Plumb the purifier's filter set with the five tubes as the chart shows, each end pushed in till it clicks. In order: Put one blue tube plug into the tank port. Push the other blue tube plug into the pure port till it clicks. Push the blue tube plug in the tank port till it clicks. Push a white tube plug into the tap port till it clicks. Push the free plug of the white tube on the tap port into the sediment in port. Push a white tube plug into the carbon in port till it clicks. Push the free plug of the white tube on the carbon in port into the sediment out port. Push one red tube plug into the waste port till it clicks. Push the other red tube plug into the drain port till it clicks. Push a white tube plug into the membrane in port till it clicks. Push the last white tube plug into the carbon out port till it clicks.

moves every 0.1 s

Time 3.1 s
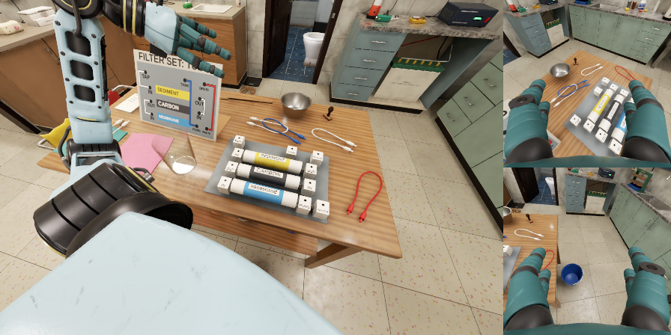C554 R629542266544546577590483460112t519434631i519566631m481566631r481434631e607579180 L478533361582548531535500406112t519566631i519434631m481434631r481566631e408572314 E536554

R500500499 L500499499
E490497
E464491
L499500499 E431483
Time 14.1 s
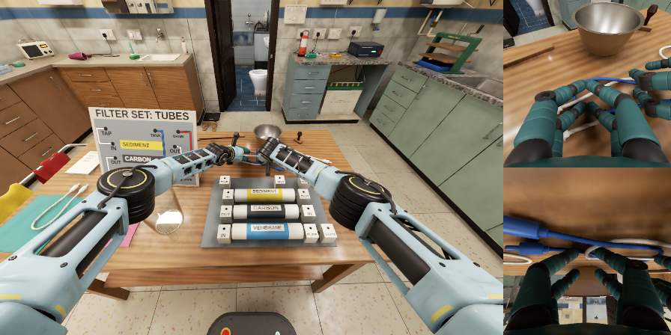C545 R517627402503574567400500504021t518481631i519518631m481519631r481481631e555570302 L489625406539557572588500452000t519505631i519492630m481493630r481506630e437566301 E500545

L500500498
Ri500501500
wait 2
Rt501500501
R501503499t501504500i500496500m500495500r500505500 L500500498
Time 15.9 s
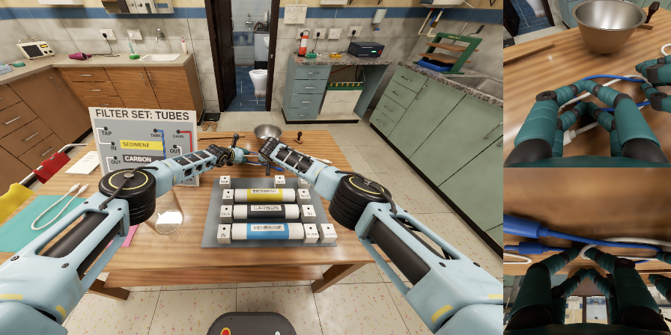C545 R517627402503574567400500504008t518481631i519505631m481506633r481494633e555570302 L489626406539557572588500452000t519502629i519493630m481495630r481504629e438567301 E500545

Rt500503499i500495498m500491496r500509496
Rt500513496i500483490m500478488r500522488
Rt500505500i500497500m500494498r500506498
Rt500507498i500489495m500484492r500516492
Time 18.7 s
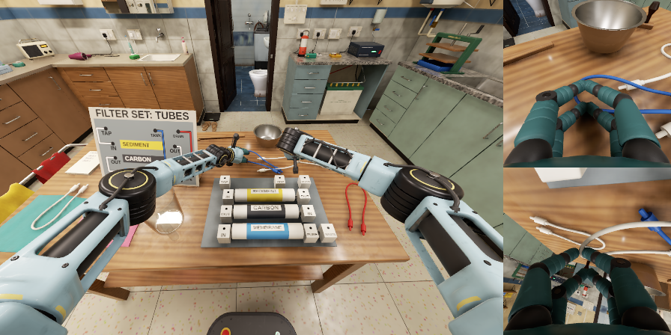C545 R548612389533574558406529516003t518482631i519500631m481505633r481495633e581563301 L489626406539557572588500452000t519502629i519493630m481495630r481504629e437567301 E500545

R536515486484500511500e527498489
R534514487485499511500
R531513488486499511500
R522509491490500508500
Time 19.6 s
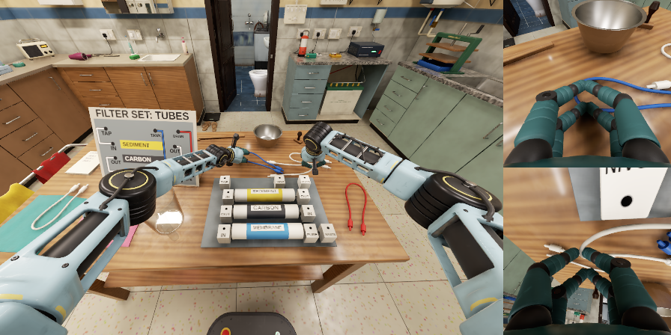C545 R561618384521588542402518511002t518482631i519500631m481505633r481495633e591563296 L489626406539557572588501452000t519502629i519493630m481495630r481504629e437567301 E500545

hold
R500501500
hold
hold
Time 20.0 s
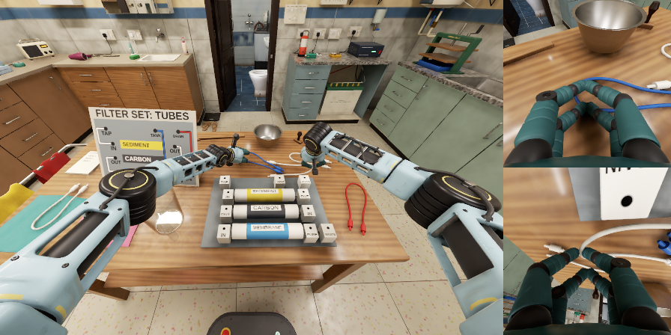C545 R561618384521588542402518511002t518482631i519500631m481505633r481495633e591563296 L489626406539557572588501452000t519502629i519493630m481495630r481504629e437567301 E500545

hold
R512501496503500501500
R524501491506500503500
R534502487509501504500
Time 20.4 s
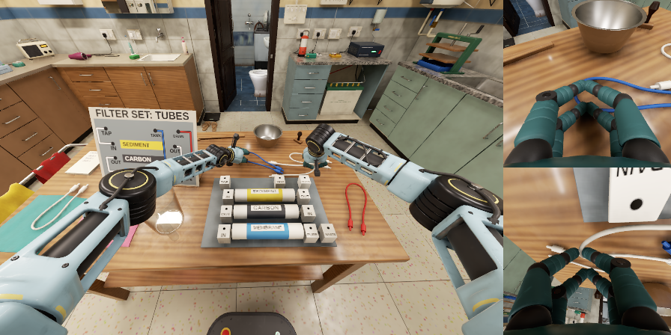C545 R564618383520587545402516512002t518482631i519500631m481505633r481495633e595563294 L489626406539557572588500452000t519502629i519493630m481495630r481504629e438567301 E500545

R538503486510501505500
R539506486511501505500
R538507486512501505500 L500501497
R538510486513502506500 L500489496
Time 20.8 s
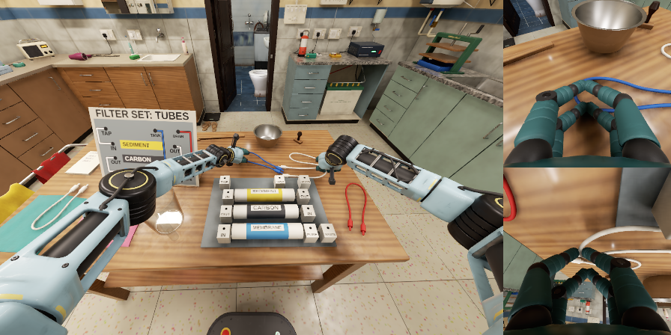C545 R577620379516582555402509515002t518482631i519500631m481505633r481495633e607565284 L489626406539557572588501452000t519502629i519493630m481495630r481504629e437567301 E500545

R537513486513501506500 L499474494
R533514486510501505500 L496459490
R528513487507501503500 L492453485
R521511489 L490455482
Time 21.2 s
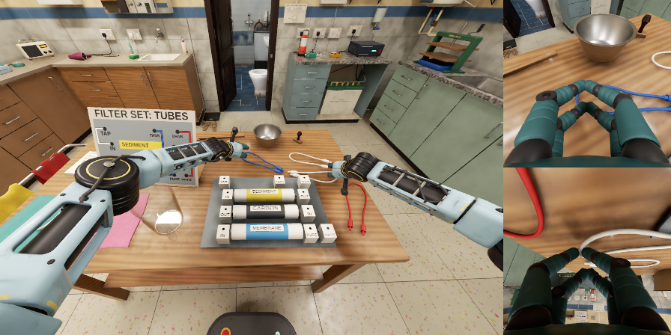C545 R588624375512575565401501517002t518482631i519500631m481505633r481495633e615565272 L488616404539557572588501452000t519502629i519493630m481495630r481504629e429558302 E500545

R516509492 L491461483
R510505496501500500500 L494474488t500482488i500531479m500529480r500472480
R504503498 Lt500488492i500523486m500520487r500481487
Lt500494497i500514493m500511494r500490494
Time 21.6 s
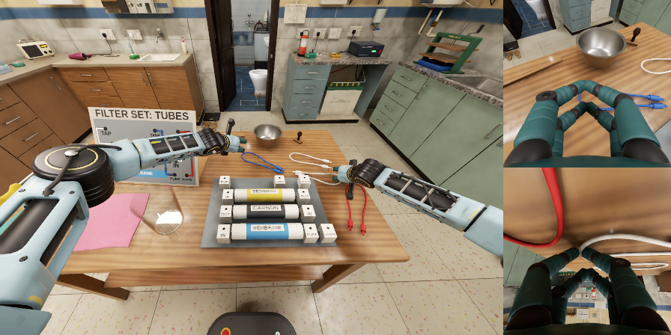C545 R592627374512574566402500517002t518482631i519500631m481505633r481495633e617565270 L486606400539557572588500452000t519503629i519493630m481495630r481505629e422551301 E500545

Lt500501500i500503498m500501499r500500499
Lt500501500i500502499m500500499r500500499
Li500502499
hold
Lr500499500
R499498499 L499500497
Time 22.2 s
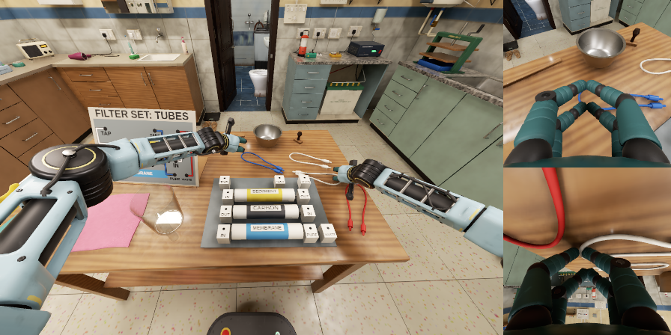C545 R592627373512574566402500517002t518482631i519500631m481505633r481495633e617565270 L486606400539557572588500452000t519506630i519492630m481493629r481507630e422551300 E500545

Lr500498500
Lt500502501i500500501m500499502r500501502
hold
Li500501501m500500501r500499501
Lt500502500i500499500m500499500r500500499
Lt500491495i500515492m500515492r500485492
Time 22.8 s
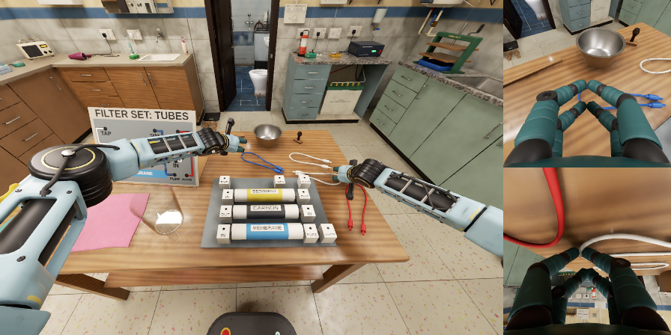C545 R592627373512574566402500517002t518482631i519500631m481505633r481495633e617565270 L486606400539557572588500452000t519508631i519492631m481492631r481507631e421551300 E500545

R499495498501501502500 Lt500481488i500529480m500528481r500472480
R500487497502504506500 Lt500476484i500535472m500535472r500465472
R500479496503506510500 Lt500483489i500527480m500527480r500473480
R501474495504508513500 L499499498t500489494i500518488m500518488r500482488
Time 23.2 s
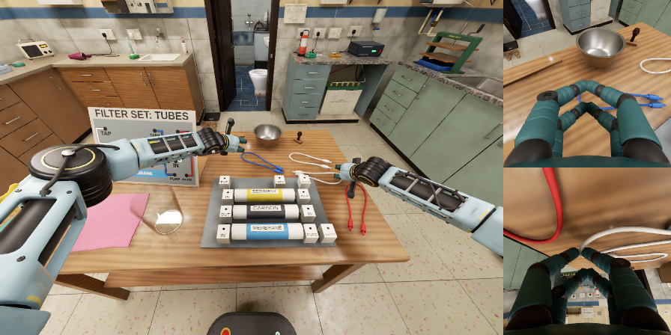C545 R592623373509574567403492522002t518482631i519500631m481505633r481495633e618564268 L486606400539557572588500452000t519505628i519495629m481495629r481504629e421551300 E500545

R501472495504509515500 Lt500496497i500509494m500509494r500491494
R501471495504509516500 Lt500503501i500499500m500499500r500501500
R501472495504509515500 Lt500503501i500498500m500498500r500502500
R501475496504508513500
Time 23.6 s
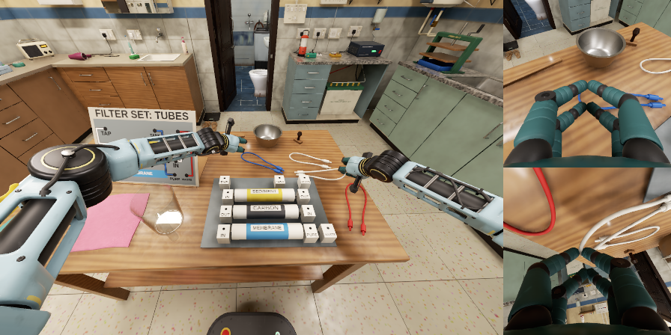C545 R593613372504572569409475531002t518482631i519500631m481505633r481495633e621561264 L486606400539557572588500452000t519508629i519493629m481492629r481507629e421551300 E500545

R500486496502506506500 Lt500497498i500506497m500506497r500494497
R498502497498504496500 Lt500486492i500521487m500521487r500479487
R496515498495503487500e491505518 Lt500478485i500532475m500532475r500469475
R494523499493503481500 Lt500483490i500524482m500525482r500476482
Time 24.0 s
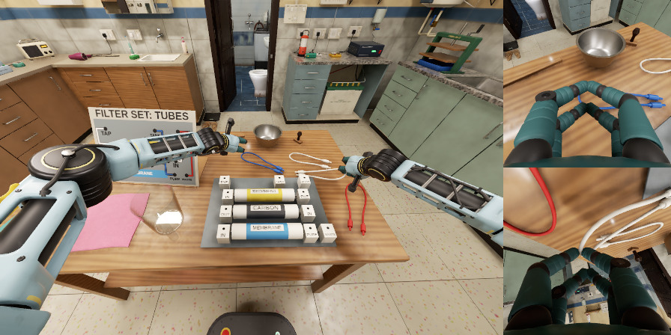C545 R593614371510573567409479536002t518482631i519500631m481505633r481495633e621561265 L486606400539557572588500452000t519505627i519496627m481495628r481504627e421551300 E500545

R494526500493502480500 Lt500490495i500516490m500516490r500485490
R495528499494502483500 Lt500497499i500506496m500507496r500494496
R496526499495501488500 L499499498t500504502i500497501m500497501r500503501
R498522498 Lt500504502i500496502m500496502r500504502
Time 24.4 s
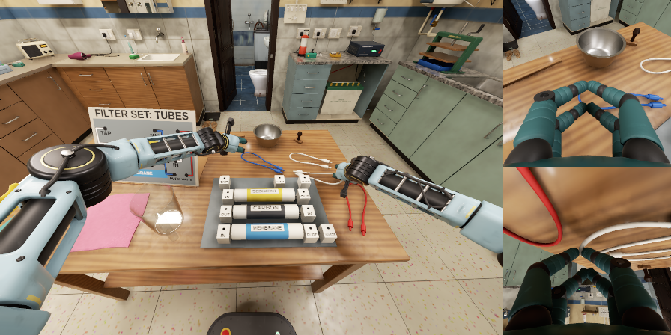C545 R592623371525574562408499539002t518482631i519500631m481505633r481495633e617564271 L486606400539557572588500452000t519508629i519493628m481493628r481507628e421551300 E500545

R498516498
Lt500496499i500506498m500506498r500494498
Lt500485492i500522487m500522487r500478487
Lt500476485i500533475m500533475r500467475
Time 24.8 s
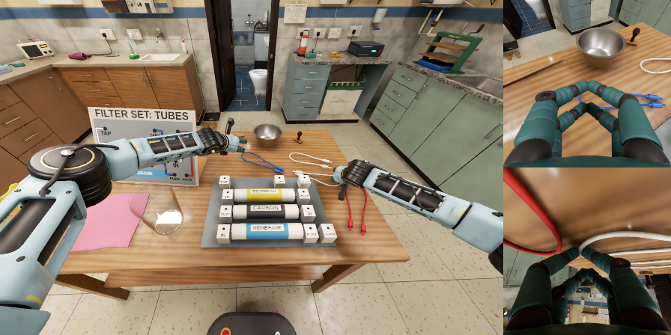C545 R592627371526574562408500539002t518482631i519500631m481505633r481495633e615566273 L486606400539557572588500452000t519506628i519496627m481495628r481504627e421551300 E500545

Lt500480488i500528479m500528479r500472479
Lt500487493i500519487m500520487r500480487
Lt500494497i500511494m500511494r500489494
Lt500501500i500501499m500502499r500498499
Lt500504502i500496502m500496502r500504502
Lr500504501
Lt500502501i500497501m500498501
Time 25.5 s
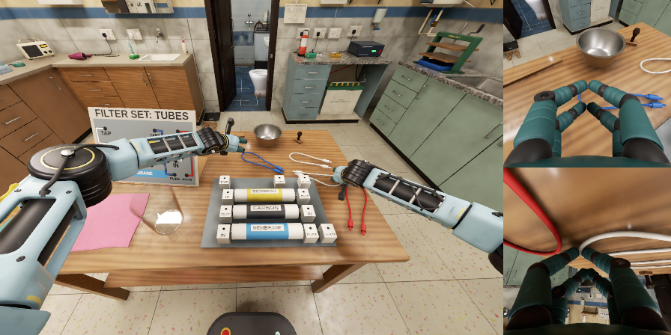C545 R592627371526574562408500539002t518482631i519500631m481505633r481495633e615566273 L486606400539557572588500452001t519509630i519492629m481491629r481508629e421551300 E500545

Lt500490495i500514492m500515492r500485492
Lt500479488i500529480m500529480r500471480
Lt500478485i500531475m500531475r500469475
Lt500485491i500522485m500523484r500478485
Lt500491496i500513492m500514491r500486492
Lt500498499i500504498m500505497r500495498
Lt500504502i500495502m500496502r500505502
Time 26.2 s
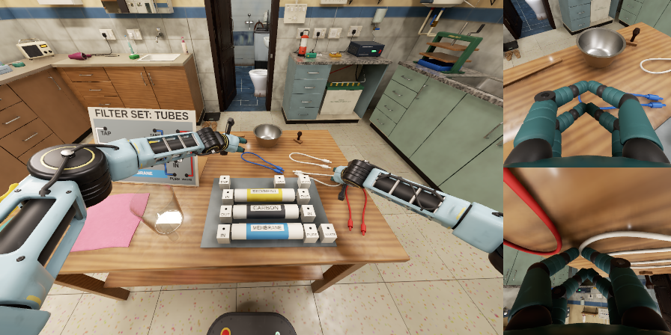C545 R592627371526574562408500539002t518482631i519500631m481505633r481495633e615566273 L486606400539557572588500452000t519507628i519495627m481493628r481505627e421551300 E500545

Lt500504502i500495502m500496502r500505502
Lm500497501
Lt500491495i500513493m500513492r500487493
Lt500480488i500528481m500528481r500472481
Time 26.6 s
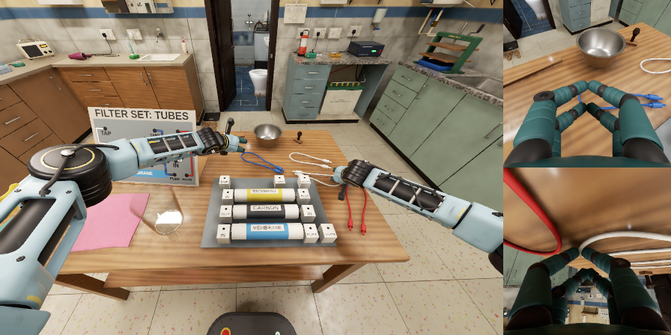C545 R592627371526574562408500539002t518482631i519500631m481505633r481495633e615566273 L486606400539557572588500452000t519507628i519495627m481494627r481505627e421551300 E500545

Lt500478486i500531476m500532476r500469476
Lt500485491i500522484m500523484r500477484
Lt500491496i500514492m500515492r500486492
Lt500497499i500505498m500506497r500494497
Lt500504502i500495502m500496502r500504502
Lt500504502i500494502m500495502r500505502
hold
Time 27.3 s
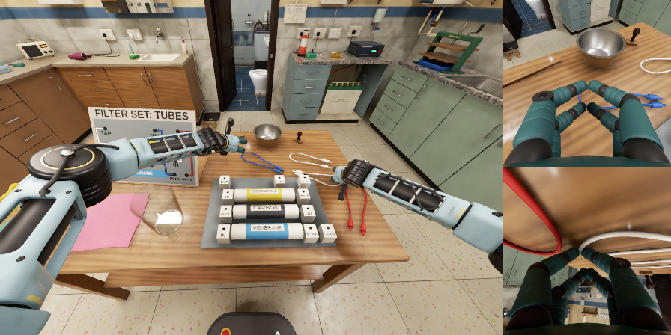C545 R592627371526574562408500539002t518482631i519500631m481505633r481495633e615566273 L486606400539557572588500452002t519510629i519492628m481491629r481508628e421551300 E500545

Lt500491496i500512494m500513494r500487494
Lt500480489i500528483m500528482r500472482
Lt500477485i500532476m500532475r500469475
Lt500485491i500522485m500523484r500477484
Lt500491495i500514492m500515491r500486491
Lt500498499i500505498m500506497r500495497
Lt500504502i500495502m500496502r500504502
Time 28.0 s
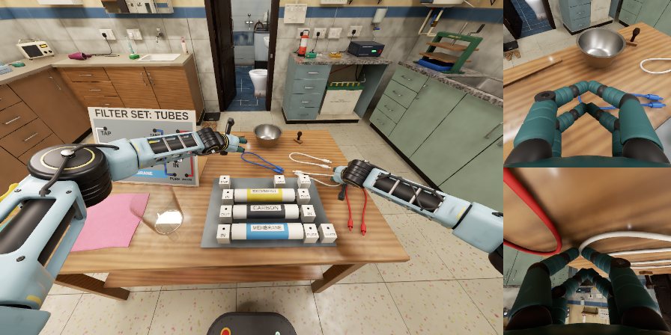C545 R592627371526574562408500539002t518482631i519500631m481505633r481495633e615566273 L486606400539557572588500452000t519507628i519496627m481494627r481506627e421551300 E500545

Ri500464469m500459466r500541466 L501500498t500504502i500494502m500495502r500505502
Rt500522490i500473479m500468476r500533476 L510504497499500500500i500495502e511501503
Rt500510497i500497495m500491492r500509492 L523508495499500501500t500492496i500511495m500511494r500489494e520504505
Rt500499500i500517500m500512498r500488498 L535513493498500501500t500481489i500526483m500527483r500473483e530507507
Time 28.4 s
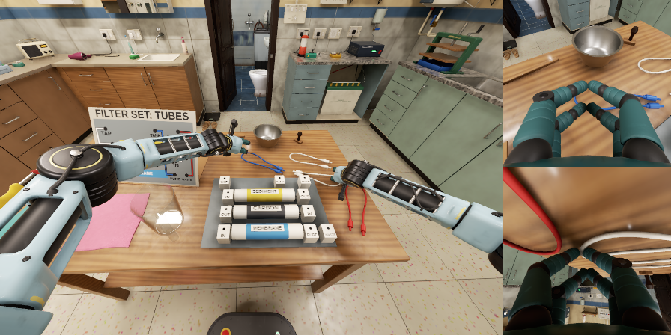C545 R592627371526574562408500539003t518483630i519503630m481506631r481494632e615566273 L490608399539558571588500452000t519507628i519495627m481494627r481505627e424551301 E500545

Rt500497501i500520501m500515499r500484499 L542515492498500501500t500476485i500532475m500532475r500468475
Rt500494501i500520500 L545516492498501501500t500483490i500524483m500524483r500476483
Rt500497500i500510500 L546518492498501501500t500490495i500515491m500515490r500485490
Ri500503500r500497500 L544520492t500496499i500506497m500506497r500494497
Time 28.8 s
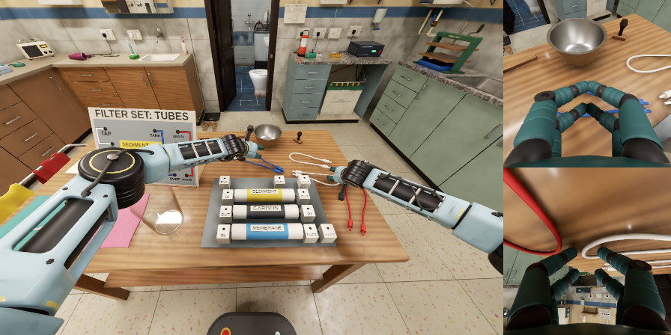C545 R592627371526574562408500539027t518479631i519522631m481519631r481480631e615566273 L505614397539561569587500451000t519506628i519496626m481494627r481505627e435555303 E500545

R499497499 L541523492498500501500t500503502i500497502m500497502r500503502
R498484497m500501500 L529526495t500504502i500495502m500495502r500505502
R496468494501501500500i500499500 L516528497i500496502m500496502
R486453493501503502500 L506524498t500497499i500503499m500504499r500496499
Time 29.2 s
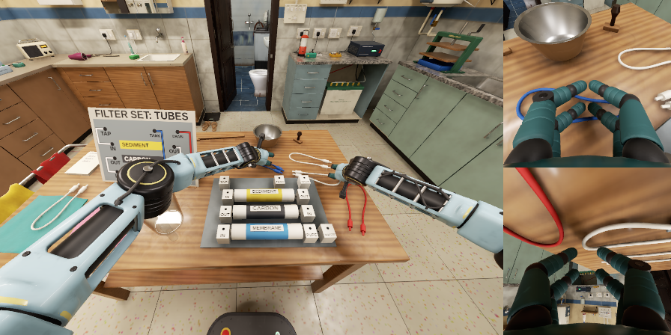C545 R591621370526574562408500539026t518479631i519521631m481520631r481480631e616565272 L514623396538562568587500451002t519510630i519492628m481490629r481509629e447561302 E500545

R474446495501506505500 L500519497t500485493i500520489m500520489r500480489
R462444498502512510500 L496511491t500477486i500532477m500532477r500468477
R454447501503516515500 L493506484i500528478
R450448503504521519500 L490502478t500485492i500521487m500522487r500478487
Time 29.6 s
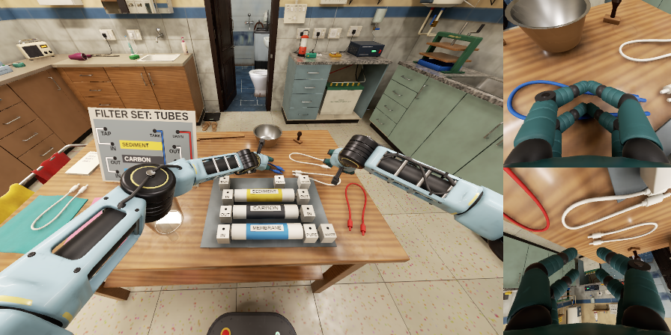C545 R579604369525576560415488551026t518479631i519521631m481521631r481480631e614562275 L513627394538562569587500451000t519506628i519496627m481494627r481504627e448564301 E500545

R449449503505525522500e475493533 L490500475t500479488i500529479m500530479r500471479
R451451502505527524500 L490499475t500478487i500531478m500532477r500469477
R454454502505528525500 L492497478i500531477r500468476e478495501
R459457502506528525500 L495490486t500477486m500532476
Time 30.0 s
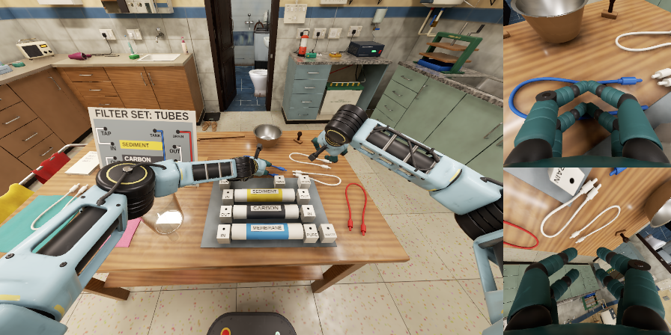C545 R564588370522579557441464572026t518479631i519521631m481521631r481480631e607560285 L511627386538562569587500452000t519506628i519496627m481495628r481504628e438562302 E500545

R462459501506528525500 L499481495i500532476m500533476
R466462500506528525500 L500472499r500468476
R469464499506528526500 L500466500
R473466499506528526500 L499467498m500533475r500467475
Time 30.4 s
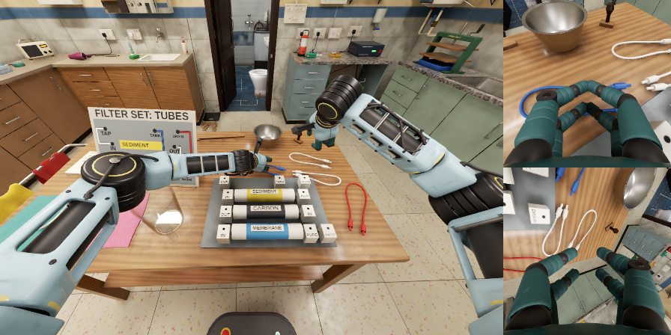C545 R552575370516582555480448583026t518479631i519521631m481521631r481480631e598558292 L511618386538562569587500452000t519506629i519496628m481495629r481504628e435557302 E500545

R477468498506528525500 L499471498t500476486i500533476m500534475r500466475
R482470497506528525500 L499481498t500478487i500530478m500531477r500469477
R487472495506528525500 L499490498t500484491i500522485m500524484r500477484
R495475494506528526500 Lt500490495i500514492m500515491r500485491
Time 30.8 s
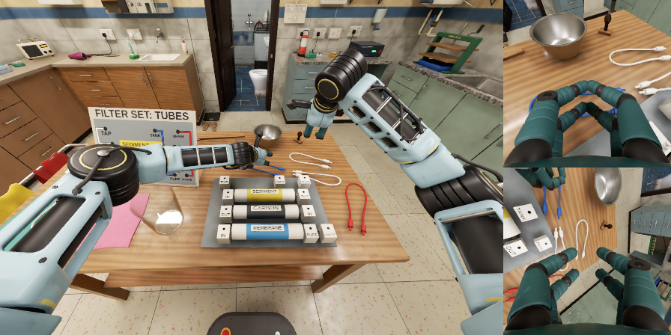C545 R547565369511582556523443579026t518479631i519521631m481521631r481480631e593557296 L511612386538562569587500451000t519506629i519496628m481495629r481504629e433553303 E500545

R502477492506528526500e500501500 Lt500497499i500504498m500506497r500495497
R511481490506528525500e508503495 Lt500502500i500498500m500498500r500502500
R518483489506528525500 Lt500502500i500498500
R526487487506528525500
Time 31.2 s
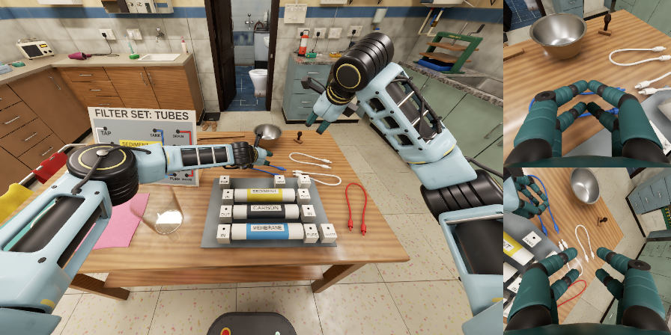C545 R550559367505581559562452562026t518479631i519521631m481521631r481480631e595558295 L511612386538562569587500451000t519508630i519493629m481492629r481507629e433552303 E500545

R532490486506528525500 Lt500497499i500504498m500505498r500495498
R539493485506529525500 Lt500486493i500520489m500520488r500480488
R544494484505528525500 Lt500477486i500531477m500531476r500469476
R551496482505528525500 Lt500482489i500525482m500526481r500474481
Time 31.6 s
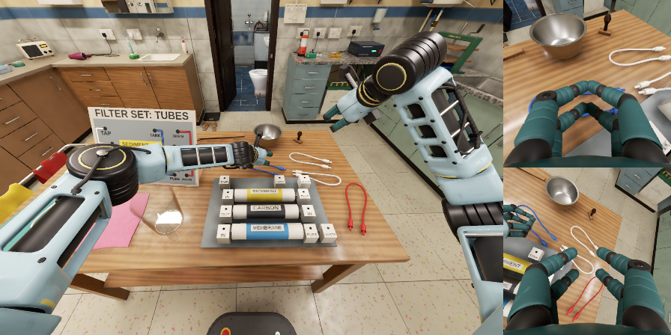C545 R563557362501578563590472534026t518479631i519521631m481521631r481480631e603563288 L511612386538562569587500451000t519506629i519496628m481495628r481504628e433552303 E500545

R557497481505528525500 Lt500489493i500516489m500517489r500483489
R562498479505525522500e534508457 Lt500495497i500507495m500508495r500492495
R563498479504522519500 Lt500502501i500498501m500498501r500502501
R556498481503515512500 L499499499t500503501i500496501m500496501r500504501
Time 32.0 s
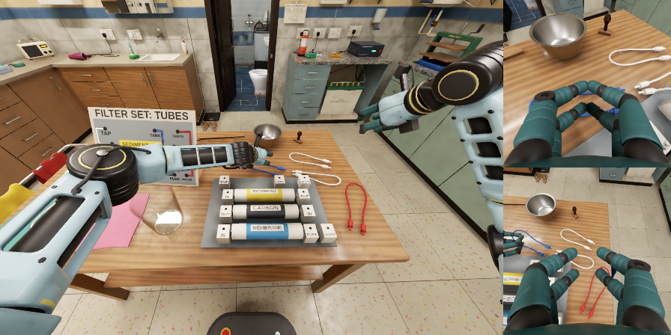C545 R584556357499575567600496506026t518479631i519521631m481521631r481480631e614567274 L511612386538562569587500451000t519508629i519494628m481493629r481506628e433552303 E500545

R545498485501509507500 Lt500503501i500496501
R528499490 Lt500498499i500503499m500503498r500497498
Lt500486493i500519489m500520488r500481488
Lt500477486i500531477m500532477r500469477
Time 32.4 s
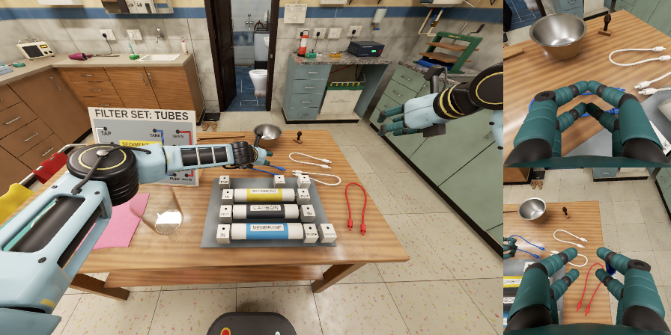C545 R593556354499574567600500501026t518479631i519521631m481521631r481480631e619566266 L511612386538562569587500451000t519506628i519495627m481494627r481505627e433552303 E500545

Lt500480488i500528479m500528479r500472479
Lt500487492i500520487m500520487r500480487
Lt500493497i500511494m500511494r500489494
Lt500499500i500502499m500502499r500498499
Lt500504502i500495502m500495502r500505502
Lt500504502i500495502
Lt500503501
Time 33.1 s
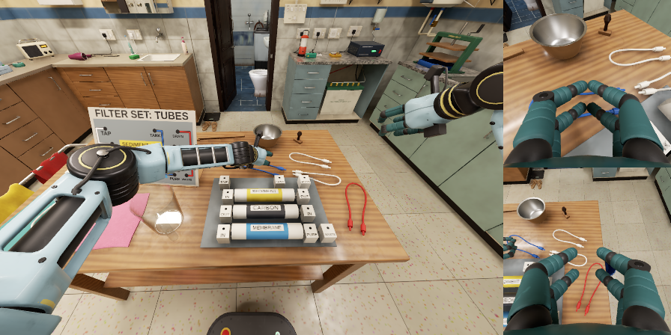C545 R594556354500574567600500501026t518479631i519521631m481521631r481480631e619566266 L511612386538562569587500451001t519509630i519492628m481491628r481508628e433552303 E500545

Lt500494497i500509496m500509496r500491496
Lt500482490i500524485m500525485r500475485
Lt500476485i500533475m500533475r500467475
Lt500483490i500524483m500525483r500475483
Lt500490495i500516491m500517490r500484490
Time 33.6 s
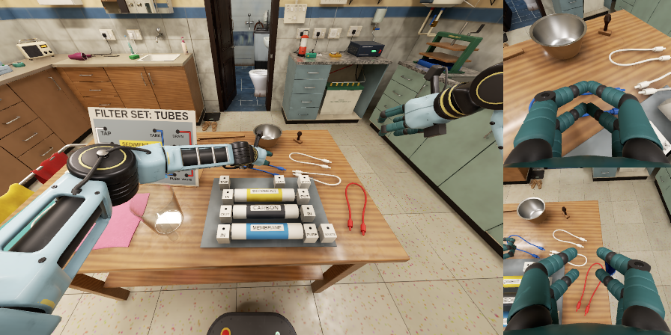C545 R594556354500574567600500501026t518479631i519521631m481521631r481480631e619566266 L511612386538562569587500451000t519506628i519495627m481494627r481505627e433552303 E500545

Lt500496499i500507497m500508497r500493497
Lt500503501i500497501m500498501r500502501
Lt500504502i500495502m500496502r500504502
Lt500503501
Lt500497499i500503499m500503498r500497498
Lt500485493i500520489m500520489r500481489
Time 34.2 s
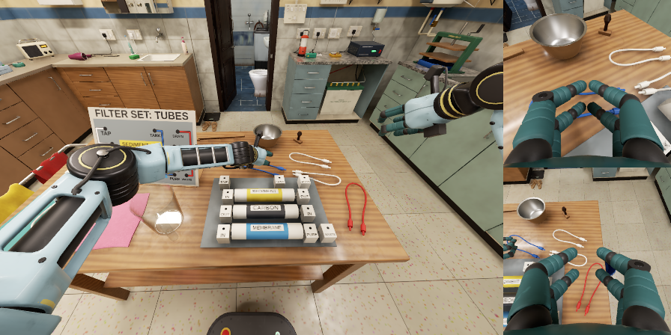C545 R594556354500574567600500501026t518479631i519521631m481521631r481480631e619566266 L511612386538562569587500451001t519509629i519492628m481491629r481508628e433552303 E500545

Lt500477486i500532477m500532477r500469477
Li500528479m500528479r500472479
Lt500487492i500520487m500520487r500480487
Lt500493496i500511493m500511493r500488493
Lt500499500i500502499m500502499r500498499
Lt500504502i500495502m500495502r500505502
hold
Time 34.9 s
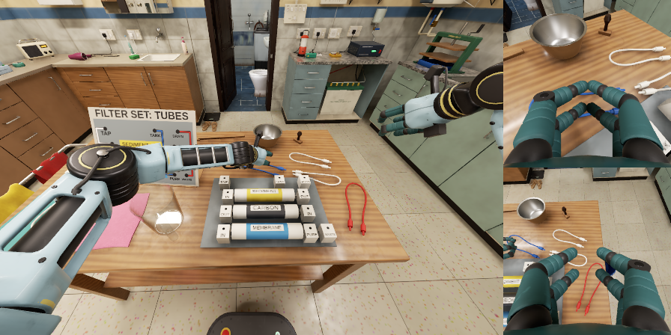C545 R594556354500574567600500501026t518479631i519521631m481521631r481480631e619566266 L511612386538562569587500451000t519509629i519493628m481492628r481507628e433552303 E500545

hold
Lt500492496i500512494m500512494r500488494
Lt500481489i500527483m500527483r500473483
Lt500477485i500532475m500532475r500468475
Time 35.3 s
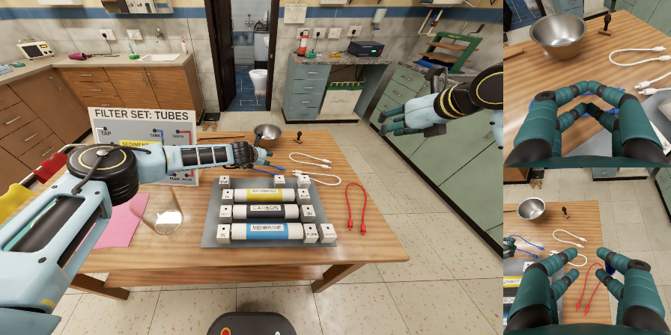C545 R594556354500574567600500501026t518479631i519521631m481521631r481480631e619566266 L511612386538562569587500451000t519506628i519496626m481494627r481504627e433552303 E500545

Lt500483490i500523483m500524483r500476483
Lt500490495i500515491m500516491r500485491
L495494497500499499500t500493496i500511493m500512493r500489493
L486482494498497497500t500502499i500500498m500501498r500500498
Re499501501 L475469491495494494500t500515503i500484503m500486503r500515503e473479496
L464457487490488489500t500520503i500477504m500478504r500522504
